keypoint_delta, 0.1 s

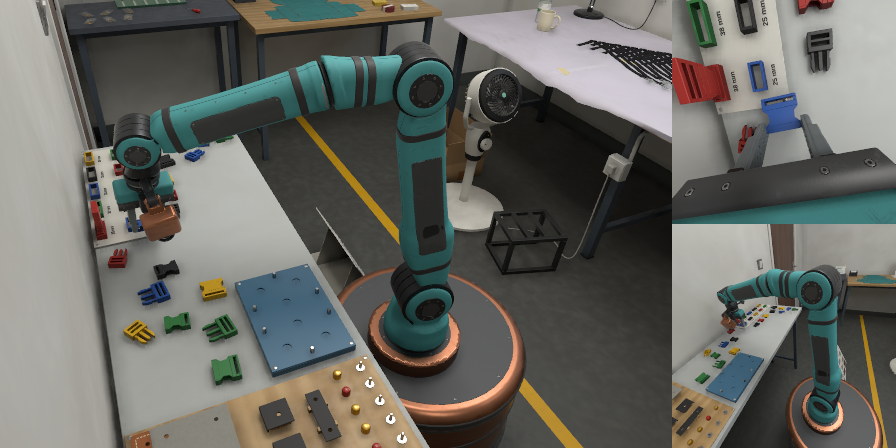R -383 723 936, -12 98 15, 88 4 47, 46. Base. Camera 1632, 2 60 80, 100 -4 0

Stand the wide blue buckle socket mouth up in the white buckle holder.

R446479577516502465511505416 B500500500
